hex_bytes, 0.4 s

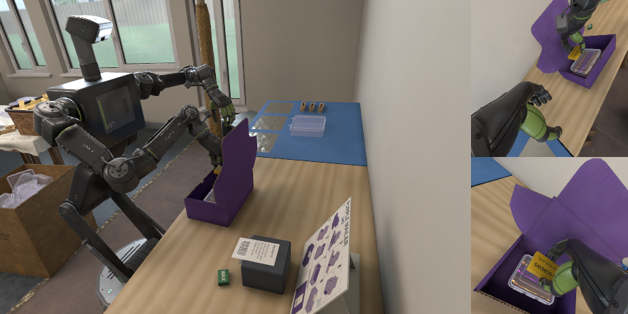R -87 518 924, -1 100 0, 92 1 -40, 38, tips 15 21 124, 24 74 125, 7 74 125, -10 43 56, -22 42 51. L -98 442 1196, 0 100 0, -67 1 75, 60, tips 15 -9 124, 21 -84 125, 4 -84 125, -12 -85 122, -27 -87 109. Base. Camera 658, -3 46 89, 100 8 0

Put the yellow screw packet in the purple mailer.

800801862800800800C0E8008008008008008008008008008008008008008008008068007FE80080080060F800800800800800800800800800800800800800800800800800800
